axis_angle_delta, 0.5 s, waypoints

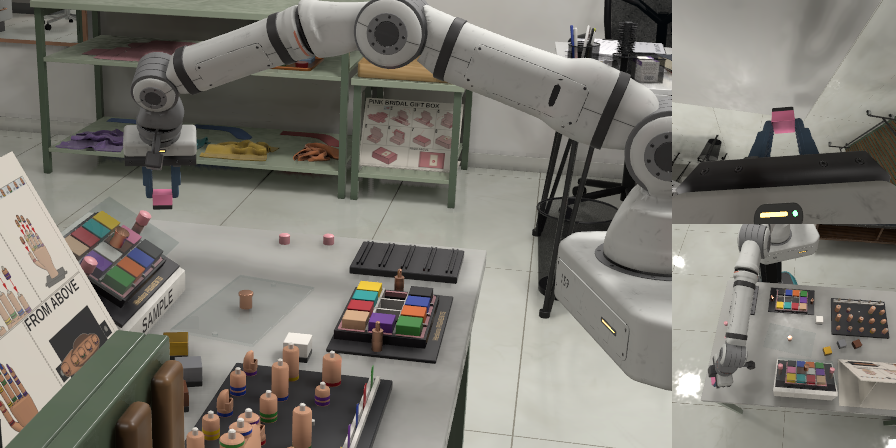R 722 -422 67, -2 -47 -88, 100 -3 0, 30. Camera 744 1344 606, -16 -93 -32, -99 16 3

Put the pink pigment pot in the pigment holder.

position: -9.9 10.6 1.9; rotation: -0.03 0.04 -1.00 34.5; gripper: 0.0
